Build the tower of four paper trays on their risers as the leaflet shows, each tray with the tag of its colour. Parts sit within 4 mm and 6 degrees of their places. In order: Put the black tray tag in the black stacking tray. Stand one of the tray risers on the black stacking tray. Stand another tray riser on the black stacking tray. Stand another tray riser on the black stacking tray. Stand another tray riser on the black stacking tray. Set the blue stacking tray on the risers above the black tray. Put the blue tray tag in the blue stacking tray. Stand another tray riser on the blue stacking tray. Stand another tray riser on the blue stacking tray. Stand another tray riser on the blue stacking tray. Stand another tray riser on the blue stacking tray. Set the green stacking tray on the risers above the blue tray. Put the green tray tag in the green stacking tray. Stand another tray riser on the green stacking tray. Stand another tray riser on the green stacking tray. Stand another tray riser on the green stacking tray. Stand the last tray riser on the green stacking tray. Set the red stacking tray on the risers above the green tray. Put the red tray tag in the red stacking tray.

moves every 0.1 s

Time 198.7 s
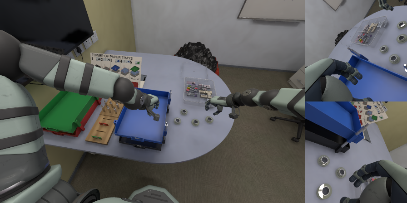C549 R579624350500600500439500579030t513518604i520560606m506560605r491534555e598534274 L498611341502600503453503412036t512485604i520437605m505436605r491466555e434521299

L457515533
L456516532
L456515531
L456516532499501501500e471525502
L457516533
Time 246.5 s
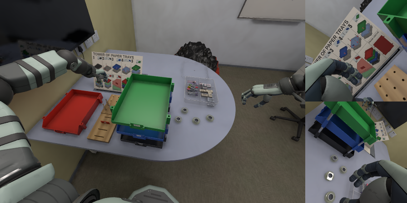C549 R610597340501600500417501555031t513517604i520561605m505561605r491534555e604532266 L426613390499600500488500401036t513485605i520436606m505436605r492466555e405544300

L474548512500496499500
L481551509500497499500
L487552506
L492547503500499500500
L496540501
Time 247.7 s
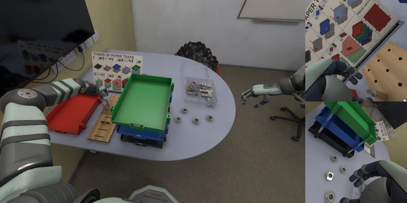C549 R610597340501600500417501555031t513517604i520561605m505561605r491534555e604532266 L418647394500600500492500400036t513485605i520436606m505436605r492466555e408563308

hold
L501499498
hold
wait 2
L499507498t500496500i500505500m500503500
L498515498501499500500t500494500i500506500m500505500
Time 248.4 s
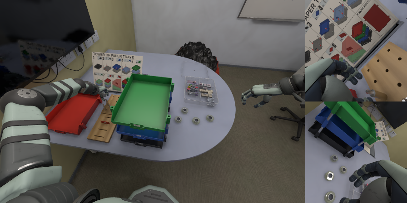C549 R610597340501600500417501555031t513517604i520561605m505561605r491534555e604532266 L418648394500600500492500400035t513484605i520437606m505437605r492466555e408564308

L498519498i500506500e502515503
L499516499t500495500i500506500m500505500e503515504
L499513498t500495500i500506500m500505500
L500510499t500495500i500507500
L501506499t500496500i500507500m500505500
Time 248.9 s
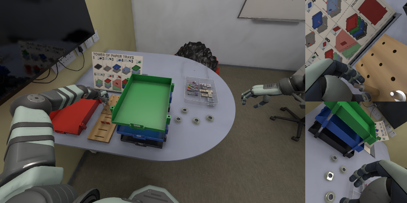C549 R610598340501600500417501555031t513517604i520561605m505561605r491534555e605532266 L417657394500600500492500400017t513476605i520447606m505444605r492466555e408570309

Lt500495500i500506500m500505500
L500500499t500495500m500505500
L499501498t500495500m500505500
Lt500497499i499503499m500501500
L500498498t500493497i499506498m500502498r500500499
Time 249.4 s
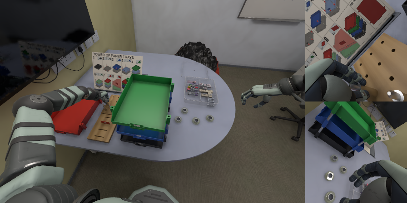C549 R610598340501600500417501555031t513517604i520561605m505561605r491534555e604532266 L417658394500600501492500400008t513471605i520453606m505450606r492466555e408570310

L500484499t501488495i498508497m500504497r500500497
L500467499i498507498
L501453498t501492497i499505498
L503445498i499505498r500500498
R500499498 L506443498500501500500m500504499r500500498
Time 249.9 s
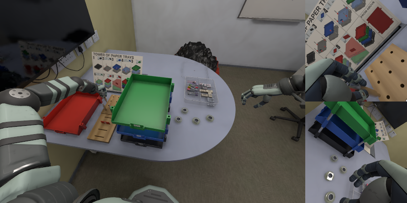C549 R610598340501600500417501555031t513517604i520561605m505561605r491534555e605532266 L418640394500600501492501400005t513470604i520454605m505450604r492466552e406560306

L509444498499502500500t501492498r500500498
L513445498499503500500e504477494
L516445497500503500500r500500498
L521447496500503500500
L526449496500504500500
